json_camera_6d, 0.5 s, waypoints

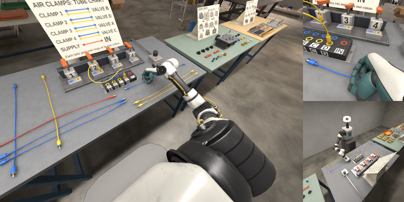R -49 -133 711, -47 71 52, -55 -70 46, 0, tips 18 38 107, 20 51 108, 7 43 74, -10 40 66, -21 39 60. Base. Camera 504, 6 -58 -82
{"arm": {"position": [-0.049, -0.133, 0.711], "rotation": [-0.693, 0.065, -0.718, -0.546, -0.698, 0.463], "gripper": 0.000, "thumb": [0.018, 0.038, 0.107], "index": [0.020, 0.051, 0.108], "middle": [0.007, 0.043, 0.074], "ring": [-0.010, 0.040, 0.066], "little": [-0.021, 0.039, 0.060]}, "base": [0.000, 0.000, 0.000]}

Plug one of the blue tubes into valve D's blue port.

{"arm": {"position": [-0.039, -0.122, 0.692], "rotation": [-0.692, 0.065, -0.719, -0.546, -0.699, 0.462], "gripper": 0.000, "thumb": [0.020, 0.055, 0.096], "index": [0.023, 0.034, 0.095], "middle": [0.006, 0.043, 0.071], "ring": [-0.010, 0.040, 0.063], "little": [-0.020, 0.039, 0.057]}, "base": [0.000, 0.000, 0.000]}
